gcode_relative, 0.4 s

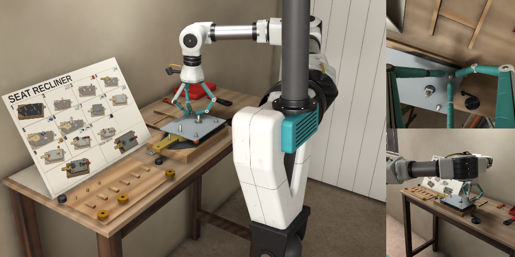R 534 -383 36, 0 1 -100, -17 -99 -1, 25, tips 0 -20 167, 16 9 167, -17 10 167. Base. Camera -307 791 708, 52 -73 -44, -81 -58 1

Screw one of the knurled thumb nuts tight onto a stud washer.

G91 G1 X-0.7 Y-0.9 Z30.2
